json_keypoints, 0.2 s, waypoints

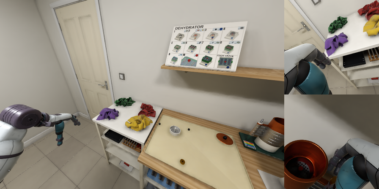R 770 -826 225, 3 -1 -100, 96 -27 3, 33, tips 21 30 153, 33 84 154, 9 84 154. L 418 551 212, 0 0 -100, -98 -18 0, 119, tips 21 14 152, 30 -130 154, 6 -130 154. Base. Camera 134 22 684, 86 22 -47, 25 -97 0
{"right": {"points": [766.6, -824.3, 344.6, 744.8, -818.8, 223.7, 796.1, -833.0, 225.6], "thumb": [20.9, 30.3, 153.5], "index": [33.2, 84.0, 154.2], "middle": [8.8, 83.8, 154.0]}, "left": {"points": [417.5, 550.7, 331.8, 349.3, 538.9, 211.7, 486.1, 563.4, 211.9], "thumb": [21.4, 13.5, 151.9], "index": [29.9, -129.6, 153.6], "middle": [5.8, -130.1, 154.5]}, "base": [0.0, 0.0, 0.000]}

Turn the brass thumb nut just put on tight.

{"right": {"points": [752.1, -822.0, 343.3, 731.6, -816.8, 222.6, 779.6, -830.1, 224.2], "thumb": [22.8, 33.1, 153.0], "index": [33.4, 83.7, 154.3], "middle": [8.9, 83.4, 154.2]}, "left": {"points": [418.0, 550.6, 332.1, 349.7, 539.4, 212.0, 486.7, 563.2, 212.3]}, "base": [0.1, 0.1, -0.001]}
